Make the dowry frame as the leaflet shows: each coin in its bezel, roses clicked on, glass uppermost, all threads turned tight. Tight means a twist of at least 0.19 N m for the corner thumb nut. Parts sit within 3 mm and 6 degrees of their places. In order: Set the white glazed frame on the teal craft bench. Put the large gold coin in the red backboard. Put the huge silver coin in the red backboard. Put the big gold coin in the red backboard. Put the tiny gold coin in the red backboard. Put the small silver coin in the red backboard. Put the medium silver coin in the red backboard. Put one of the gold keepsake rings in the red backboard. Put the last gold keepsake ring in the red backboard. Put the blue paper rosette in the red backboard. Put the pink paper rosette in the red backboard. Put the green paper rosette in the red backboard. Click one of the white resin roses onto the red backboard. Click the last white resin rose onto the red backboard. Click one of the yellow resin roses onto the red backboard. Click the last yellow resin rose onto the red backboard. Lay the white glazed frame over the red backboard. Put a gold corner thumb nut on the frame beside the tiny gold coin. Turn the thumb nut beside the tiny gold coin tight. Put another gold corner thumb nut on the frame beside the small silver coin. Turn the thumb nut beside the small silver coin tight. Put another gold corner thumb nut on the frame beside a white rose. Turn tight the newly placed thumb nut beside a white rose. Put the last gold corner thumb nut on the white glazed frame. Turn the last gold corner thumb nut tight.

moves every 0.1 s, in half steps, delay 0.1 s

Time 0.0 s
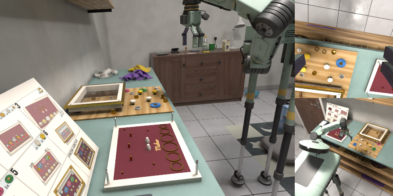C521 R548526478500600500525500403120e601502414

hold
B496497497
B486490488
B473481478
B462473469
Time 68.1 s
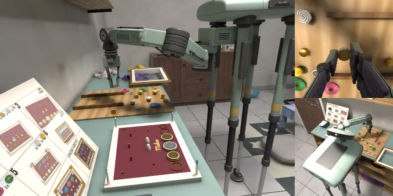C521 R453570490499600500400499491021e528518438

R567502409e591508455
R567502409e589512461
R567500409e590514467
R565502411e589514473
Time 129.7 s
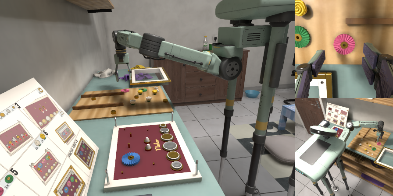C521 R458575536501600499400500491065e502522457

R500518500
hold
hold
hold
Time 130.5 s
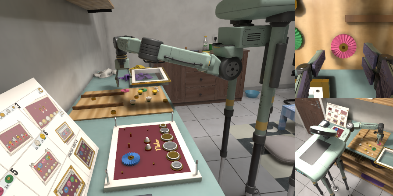C521 R458583536500600500400500491065e501526457

R502538500e496514497
R500526500e498508498
R500512500e500502498
R500504500
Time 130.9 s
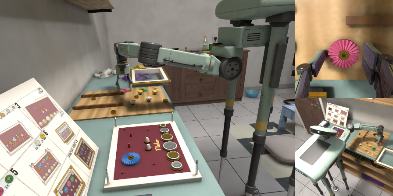C521 R458591536500600500400500491065e501529456

hold
R500500500500500500481
hold
hold
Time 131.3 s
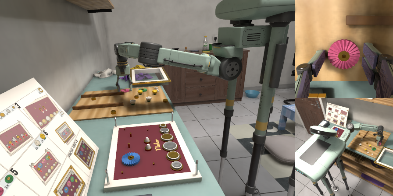C521 R458592536500600500400500491064e501529456

hold
hold
hold
R500500500500500500492
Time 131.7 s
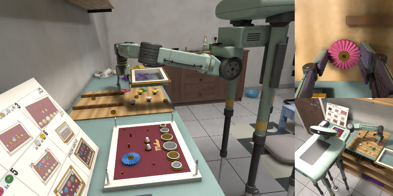C521 R458592536500600500400500491052e501529456

hold
hold
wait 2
R500488500
R500472498
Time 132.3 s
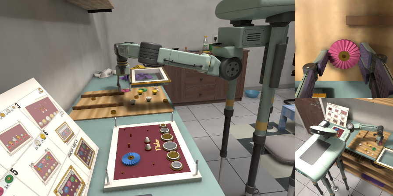C521 R458592536500600500400500491052e501529456

R501446496
R502426492e510464500
R504418472e515458485
R507426446e521462459
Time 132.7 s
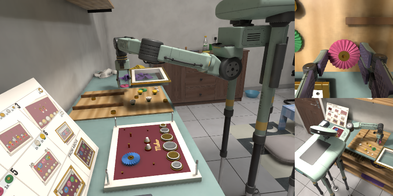C521 R458581535500600500400500491052e502525456

R510452418e526474432
R514478403e531486417
R515494397e534494413
R515500395e538498414
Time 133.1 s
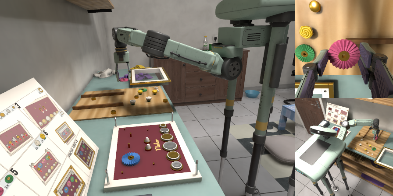C521 R461570519499600501400499491052e508519442

R516502393e541502417
R515502395e545504421
R515500397e548504426
R515500395e551506429
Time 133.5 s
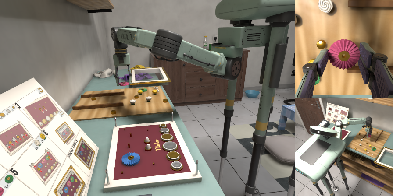C521 R464570496499600501400499491052e517519423

R515502395e554508433
R514502393e558508436
R514500393e559508442
R515500395e560510447
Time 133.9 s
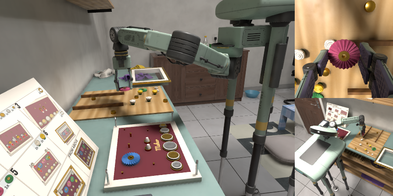C521 R467570473499600501400500491052e529520408

R516500393e559512451
R515500395e558514455
R516500393e557512461
R516502393e558510465
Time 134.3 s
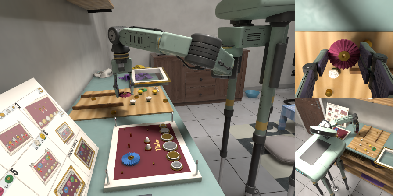C521 R470570450500600501400500491052e542523397

R516500393e555508470
R515500397e550512473
R513500396e548512477
R513500395e545510481
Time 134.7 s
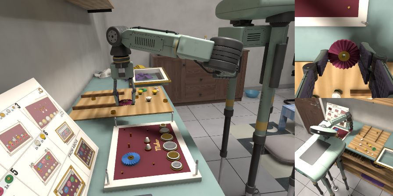C521 R474570427500600501400500491052e555526390

R516500393e540508484
R516500393e535508487
R515502395e531508490
R515506397e526510491
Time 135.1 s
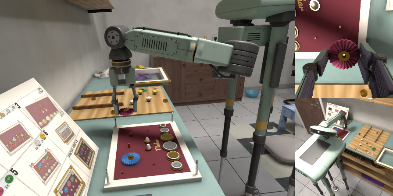C521 R476570407500600501400500491052e563528386

R513522405e522516490
R512540423e520522490
R505550454
R502552478
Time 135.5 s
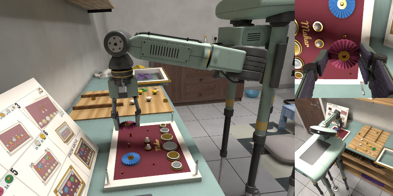C521 R480574384500600501400500491052e568532384

R501540494
R500526500
hold
hold
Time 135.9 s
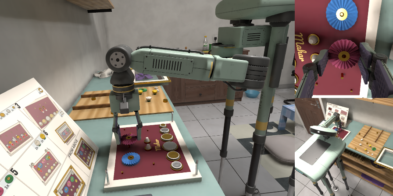C521 R480583381500600500400500491052e569537383

R500500500
R500500500
hold
R498504500
R498508500
R498510500
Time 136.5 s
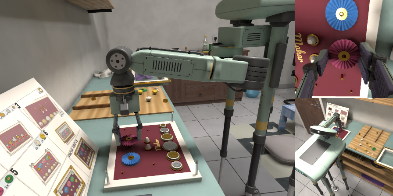C521 R480584381500600500400500491052e569537383

R498510500
R500512500
R500512500
R500510500
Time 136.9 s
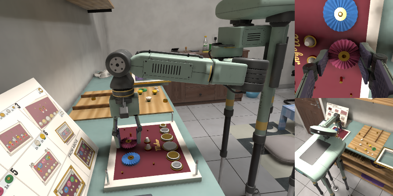C521 R480586381500600500400500491052e569538382

R500510500
R500510500e500498500
R500510500
R500508500
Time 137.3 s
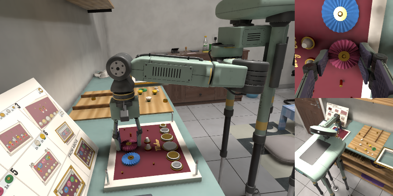C521 R480589381500600500400500491052e569539382

R500508500
hold
hold
R500502500500498500510
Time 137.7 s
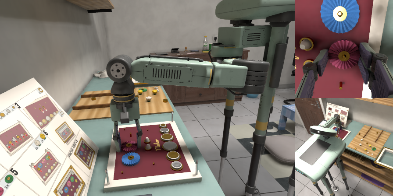C521 R480590381500600500400500491052e569539382

hold
R500502500500500500500
hold
hold
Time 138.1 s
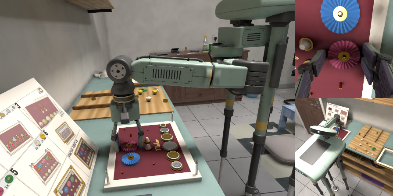C521 R480590381500600500400500490062e569540382

hold
R500492500
R500480500
R501458504
R500434508e494464507
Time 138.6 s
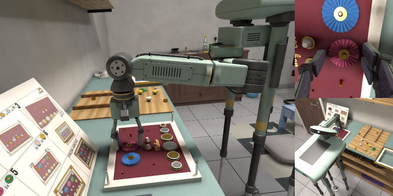C521 R480587381500600500400500490062e569539382

R501424527e494456509
R503428556e496460509
R502448582e494470509
R503476596e493482507
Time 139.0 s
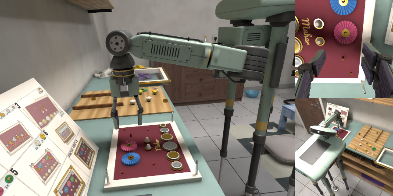C521 R480572390500600500400500490062e569531384

R503494605e487490505
R504498609e482490507
R505500607e478492508
R504502611e471490511
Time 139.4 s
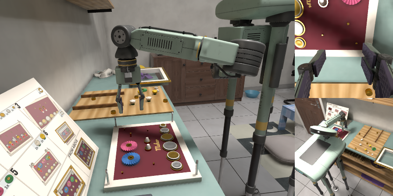C521 R481570413500600500400500490062e566527385

R505502607e467488514
R504500611e460484518
R502500609e455484521
R503500607e450486525
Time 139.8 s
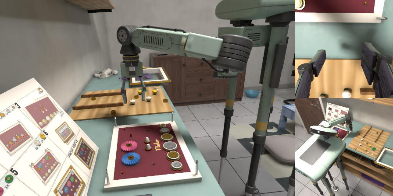C521 R482570436500600499400500490062e559524389

R504500609e447486528
R504498609e444482534
R504500611e441482539
R505500607e440482545
